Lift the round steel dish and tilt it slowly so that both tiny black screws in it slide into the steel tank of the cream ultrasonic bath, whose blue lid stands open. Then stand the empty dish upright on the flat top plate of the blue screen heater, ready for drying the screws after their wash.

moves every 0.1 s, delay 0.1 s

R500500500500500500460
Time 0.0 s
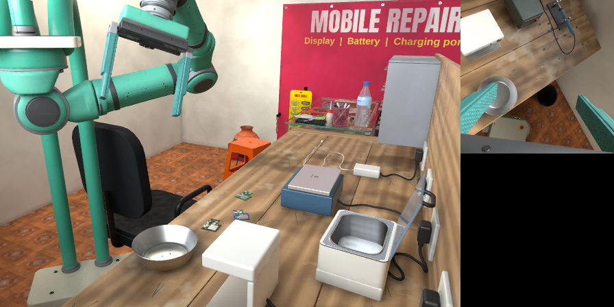C518 R459532414488590457414469459128e473526522

R502504503499499500460
R504511507498498500460
R507519513497497500460
R510528517495495499460
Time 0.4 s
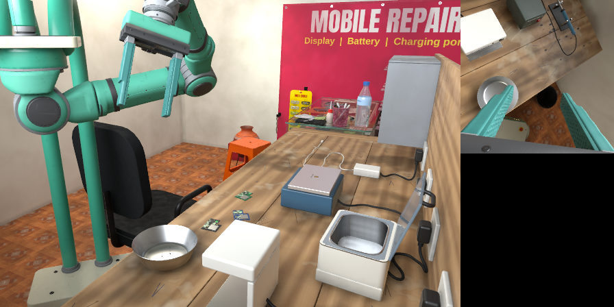C518 R460535416489589455415468458062e472528524

R512535522494493499485
R512540524493493499500
R513544524493493498500
R513546524493492498500
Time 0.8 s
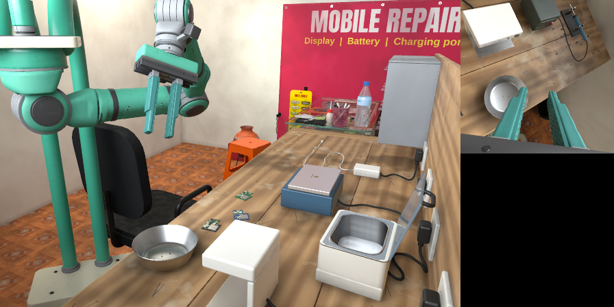C518 R465550425495584446419465453034e465548537

R511546523493492498500
R511546523493492498500
R510547521494492498500
R510548520494492498500
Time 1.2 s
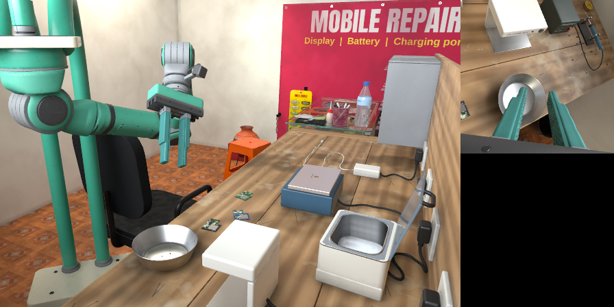C518 R469570435504578437423462448034e449576548

R509549516494493498500
R509549513494493497500
R508545508495493497500
R506539503495493498500
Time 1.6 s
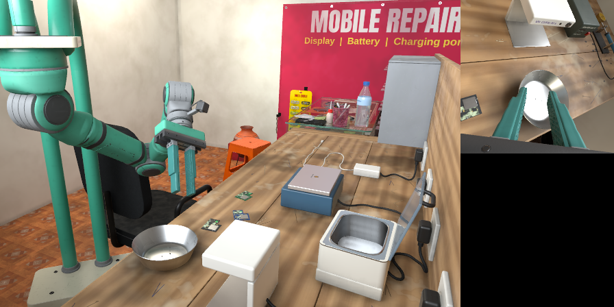C518 R473591442514571430428459444034e426606548

R505531498497495499500
R504522496498496499500
R502512497
R500504498
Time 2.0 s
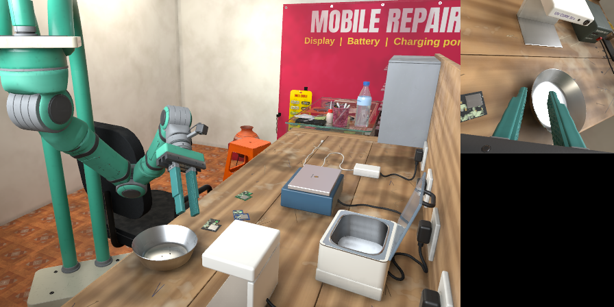C518 R475603441520566428431457442034e410623539

hold
R500500500
hold
R500503498
R501508494
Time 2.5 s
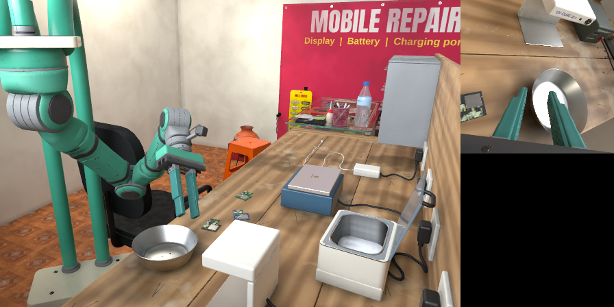C518 R475604440520567428431458441034e410624538

R502513491
R503516488
R503516487
R503515489
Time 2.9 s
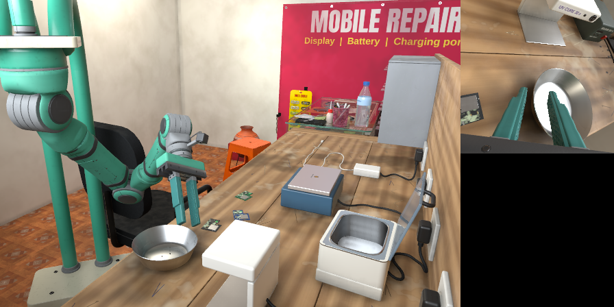C518 R476609437520567428431458441034e408627535

R503513491
R502510493
R500506496
R500503498
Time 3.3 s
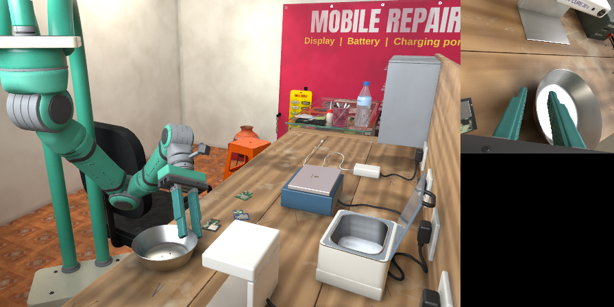C518 R477614433520567428431458442034e407631531

hold
hold
R501499500500500500466
hold
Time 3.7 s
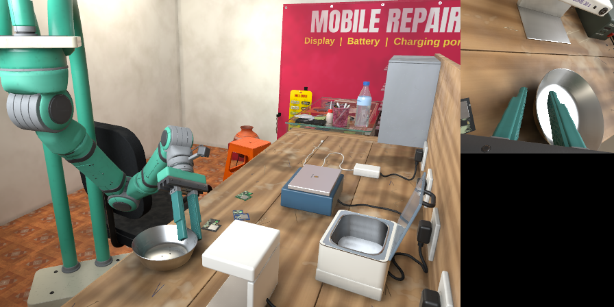C518 R477615432520567428431458441034e407631530

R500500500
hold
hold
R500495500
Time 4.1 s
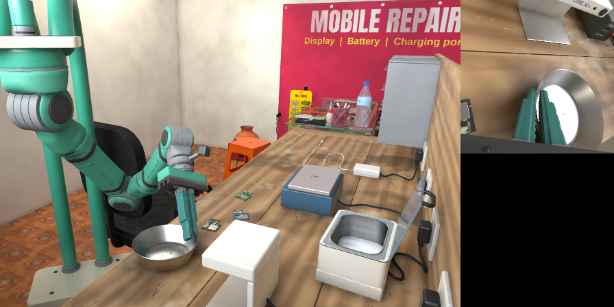C518 R477615432520567428431458441006e407631530

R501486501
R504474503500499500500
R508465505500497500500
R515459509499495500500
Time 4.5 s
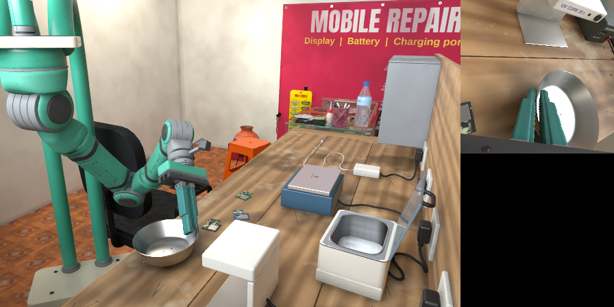C518 R478609433521567429431458440010e412627533

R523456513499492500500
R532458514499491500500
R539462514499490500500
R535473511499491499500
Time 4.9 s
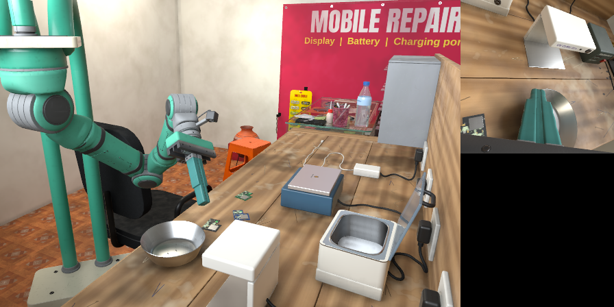C518 R487592438528567431438458434000e426612542

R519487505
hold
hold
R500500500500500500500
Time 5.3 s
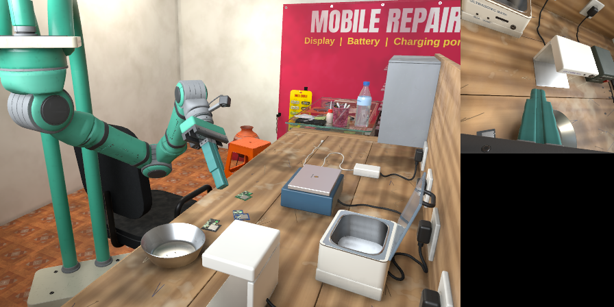C518 R496584441533567433443458430000e432606544

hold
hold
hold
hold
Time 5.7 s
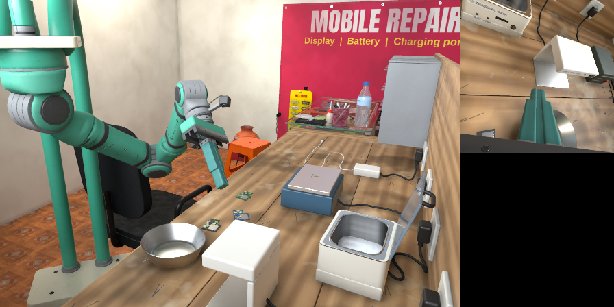C518 R496584441533567433443458430000e432605544

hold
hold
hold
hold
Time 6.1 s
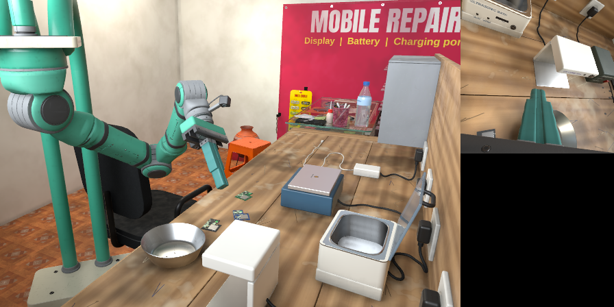C518 R496584441533567433443458430000e432606544

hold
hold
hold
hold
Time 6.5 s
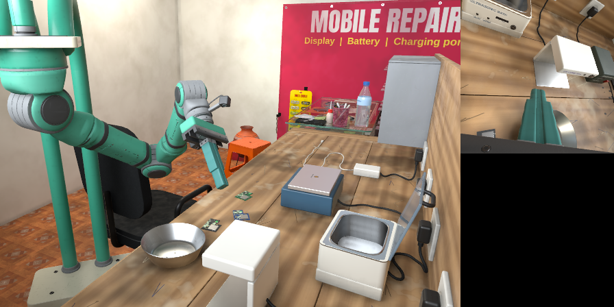C518 R496584441533567433443458430000e432606544

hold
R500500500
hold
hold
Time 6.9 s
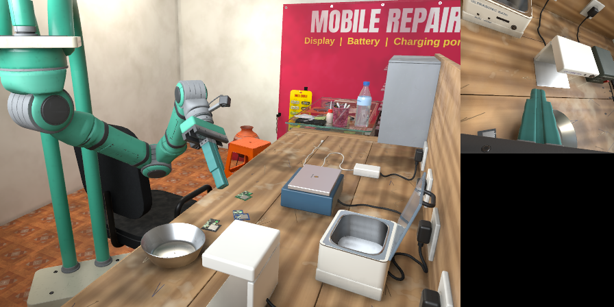C518 R496584441533567433443458430000e432606544

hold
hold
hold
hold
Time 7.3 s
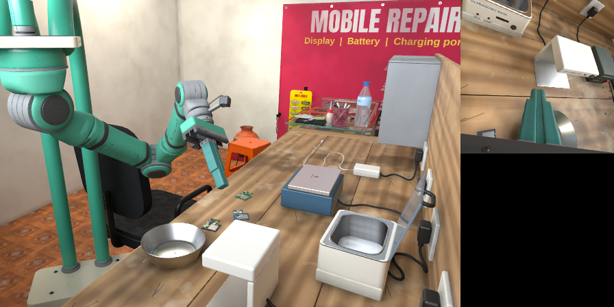C518 R496584441533567433443458430000e432606544

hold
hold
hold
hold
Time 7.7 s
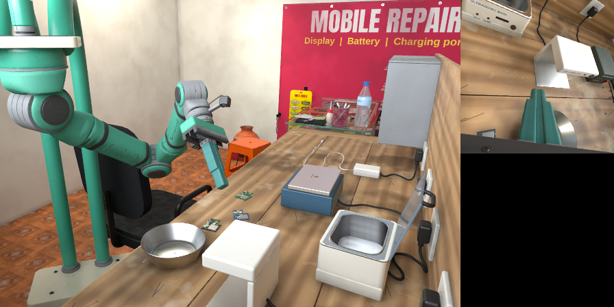C518 R496584441533567433443458430000e432606544

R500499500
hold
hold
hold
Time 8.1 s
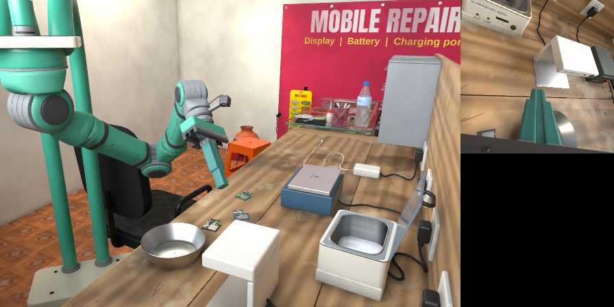C518 R496584441533567433443458430000e432605544

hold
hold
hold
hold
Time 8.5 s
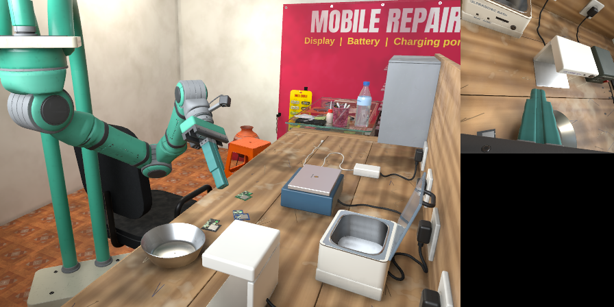C518 R496584441533567433443458430000e432605544

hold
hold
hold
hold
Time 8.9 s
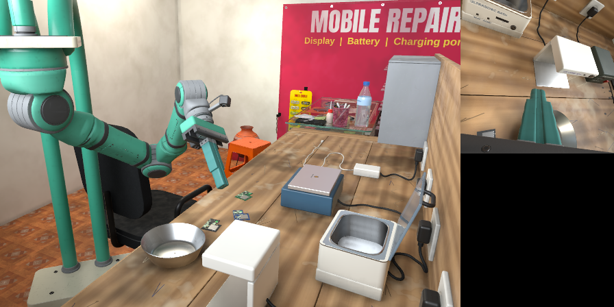C518 R496584441533567433443458430000e432605544

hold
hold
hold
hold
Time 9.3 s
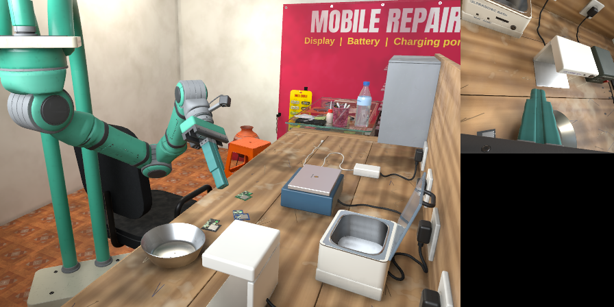C518 R496584441533567433443458430000e432605544

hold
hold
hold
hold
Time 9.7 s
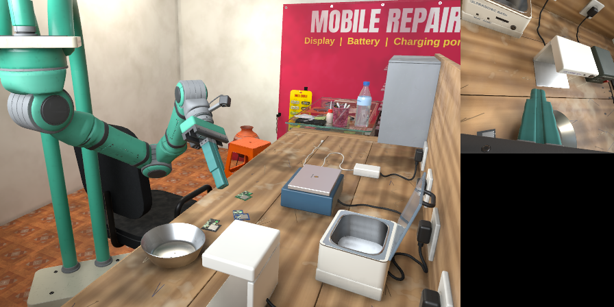C518 R496584441533567433443458430000e432605544

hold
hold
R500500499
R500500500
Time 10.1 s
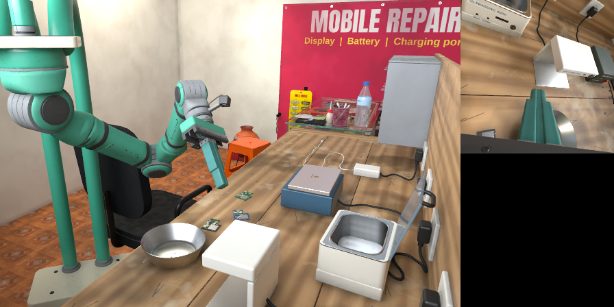C518 R496584441533567433442458430000e432605544

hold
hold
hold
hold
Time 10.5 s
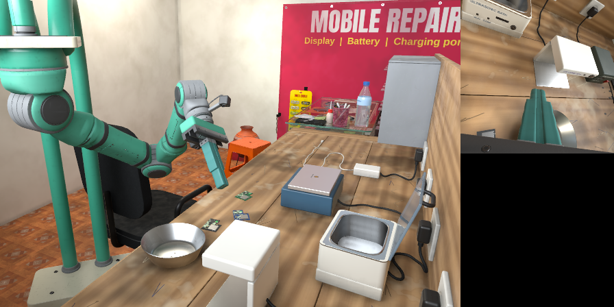C518 R496584441533567433443458430000e432605544

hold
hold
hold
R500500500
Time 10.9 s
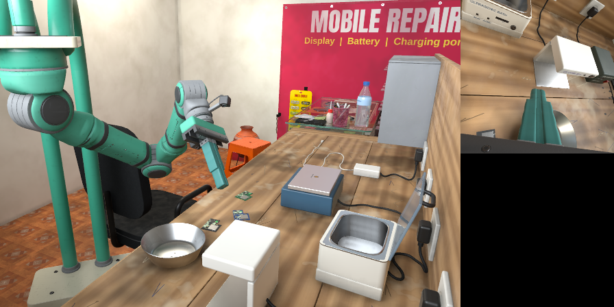C518 R496584441533567433443458430000e432605543

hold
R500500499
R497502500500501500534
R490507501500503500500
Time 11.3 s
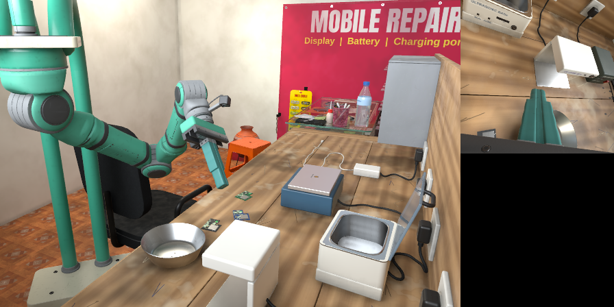C518 R496584441533567433443458430000e432605544

R481513503500505500500
R473521505500506500500
R470527506500508500500
R472530506500508500500
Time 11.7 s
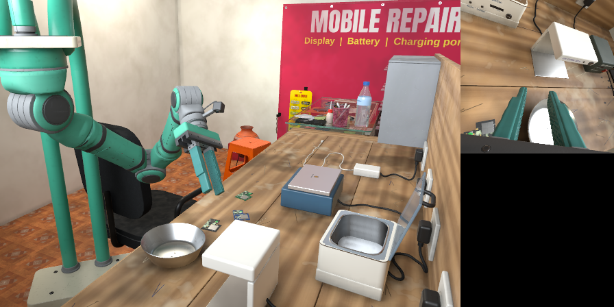C518 R489590442529566431438458433034e425612543

R479528504500508500500
R487523501501506501500
R494516499501504501500
R498507498
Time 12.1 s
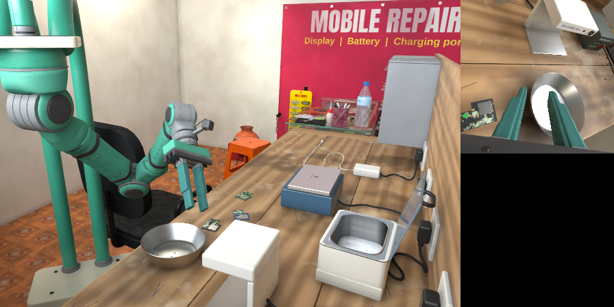C518 R480601443522566428431458441034e412623538

R500502499
hold
hold
R501505496
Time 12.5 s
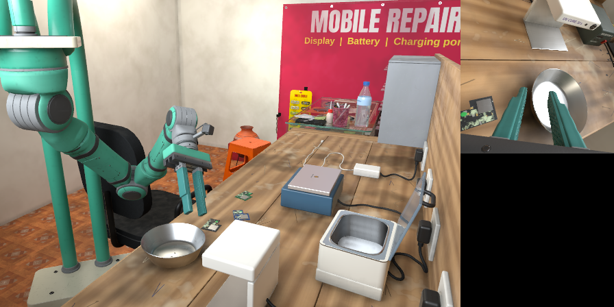C518 R479603443521566428431458441034e411624538

R502511492
R503515489
R503517488
R503516488
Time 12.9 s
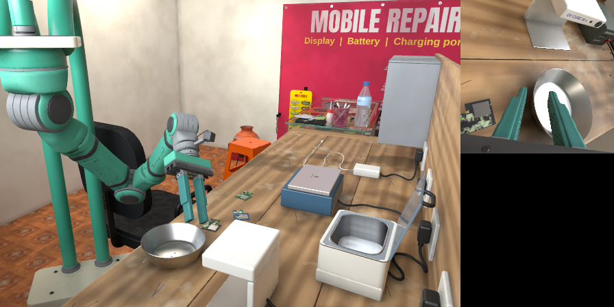C518 R480608440520566428431458441034e410627535

R502515489
R502512491
R501509493
R501505497
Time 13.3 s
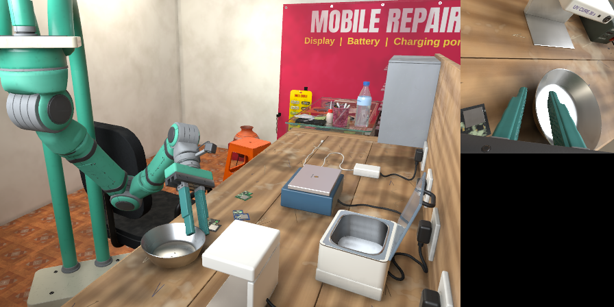C518 R482614435521566428431458441034e409631530

hold
hold
hold
R500500500
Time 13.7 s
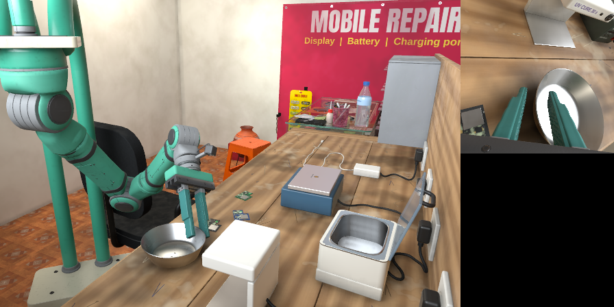C518 R481615435520566428431458442034e408631529

hold
R501500500500500500466
hold
hold
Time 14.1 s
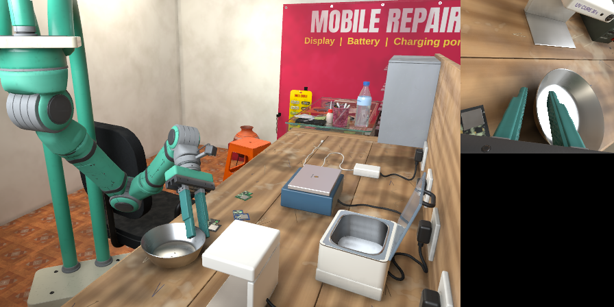C518 R482615435520567428431458441017e408631529

hold
R500500501
R499500499
R500495499500500500500
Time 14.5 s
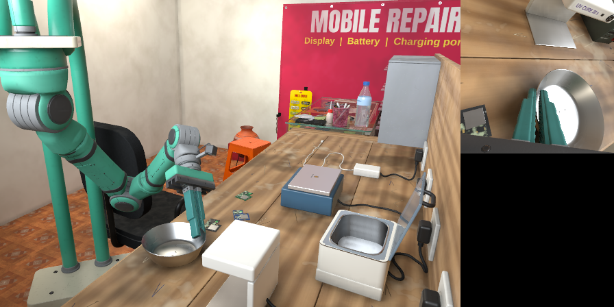C518 R482615435521567428431458441006e408631529

R501486499
R505475502500499500500
R510465506499497500500
R518459511499494500500
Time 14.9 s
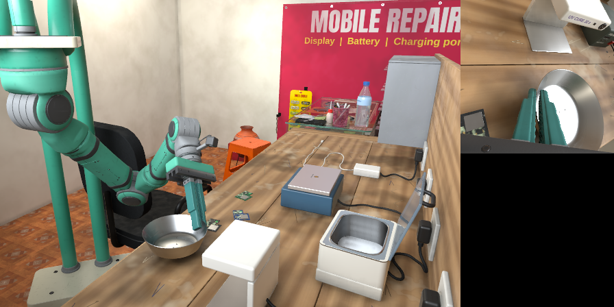C518 R483608436522567429431459440006e414627532

R527457515499491500500
R537460516499489500500
R544466515499488500500
R549473512499488500500
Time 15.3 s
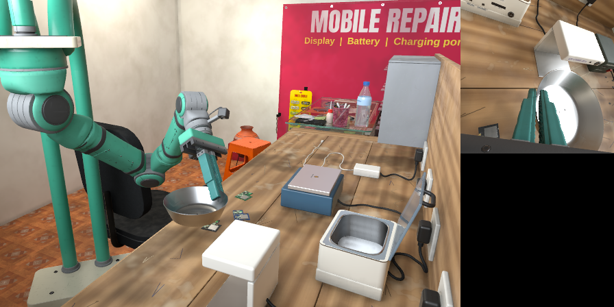C518 R496590442530567432440458432006e427613540

R553478510500488499500
R556484507500488499500
R558490504500487499500
R559496500499487499500
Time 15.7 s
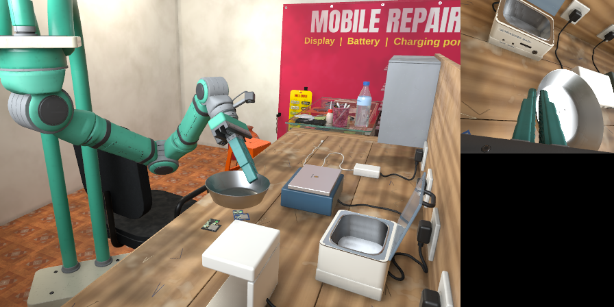C518 R518582446541567439453458422006e439601542

R559499498499487499500e522485489
R558502497500487499500
R558505495500487499500
R557507493500487500500
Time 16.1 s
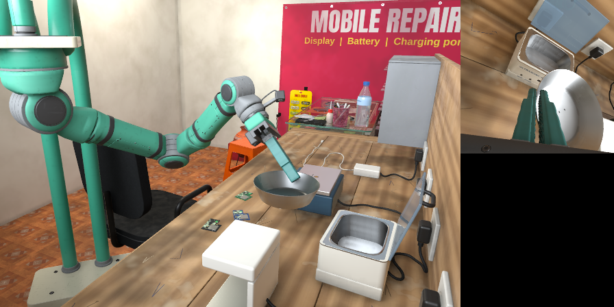C518 R543582446552567447468458415006e449594537

R557508494500487499500
R552508495500488499500
R546507495500490499500
R536505497500492499500
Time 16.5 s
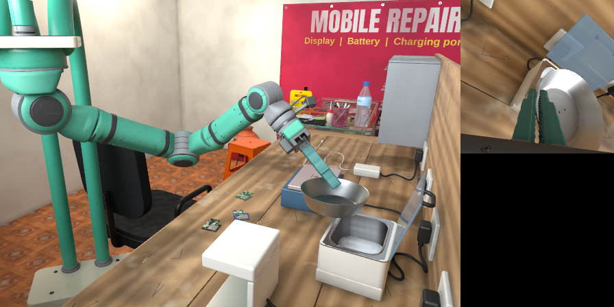C518 R567585444560567457483458411006e459589528

R526505498500494499500
R515503500500496499500
R506502500
hold
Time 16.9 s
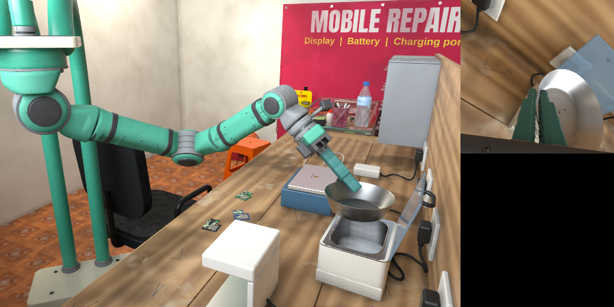C518 R576586444564567462489458410006e464586523

hold
hold
R501497500502502498500
R503493499504505496500
R505491499505507495500
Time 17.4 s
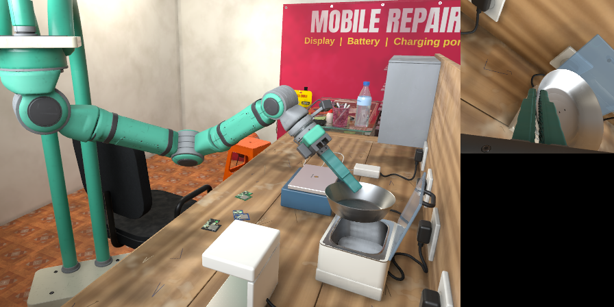C518 R577586444564566462488460409006e464586523

R505490498506508494500
R505488497507509492500
R506486497508510491500
R506486496508511490500
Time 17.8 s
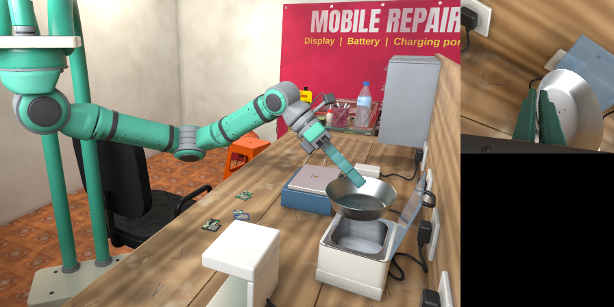C518 R579582443566564461474471408006e466582524

R506486495509511490500
R506485494508510489500
R505485493507510488500
R505485493507510488500
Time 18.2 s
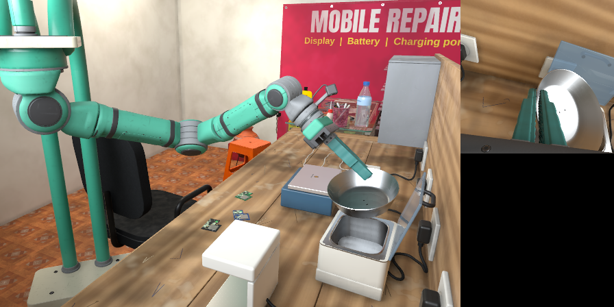C518 R582576441569560459457488411006e467578525

R505485493507510488500
R504485492507509487500
R503485492506508486500
R503485492506508486500
